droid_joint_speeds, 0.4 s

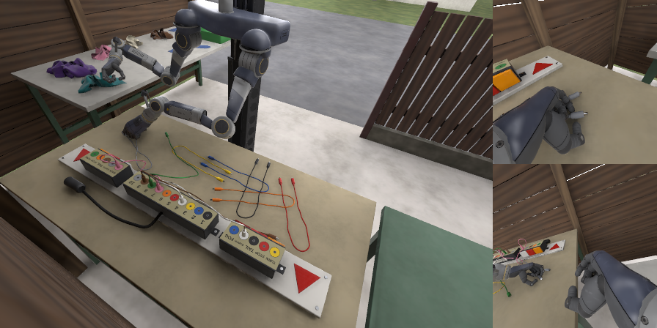R joints 78 40 -22 78 83 -106 -3, 400 -430 921, 7 82 -57, 100 -9 0, 11, tips 18 28 107, 18 66 108, 6 44 74, -9 40 66, -21 39 59. L joints 1 45 -68 77 24 -54 65, 492 -171 776, -11 -45 -89, -97 23 0, 11, tips 17 -28 106, 18 -66 107, 6 -43 74, -10 -40 66, -21 -39 60. Torso joints 506. Base. Camera 861 804 1482, -57 -43 -70, -65 76 6

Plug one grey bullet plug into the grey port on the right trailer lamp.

[0.00, 0.00, 0.00, 0.00, 0.00, 0.00, 0.00, 0.88, 0.000, 0.000, 0.000, 0.000, 0.000, 0.000, 0.000, 0.000, 0.000, 0.000, 0.000, 0.000, 0.000, 0.000, 0.000, 0.00, 0.00, 0.00, 0.00, 0.00, 0.00, 0.00, 0.94, 0.000, -0.010, 0.000, 0.000, 0.012, 0.000, 0.000, 0.000, 0.000, 0.000, 0.000, 0.000, 0.000, 0.000, 0.000, 0.000, 0.000, 0.000, 0.000]
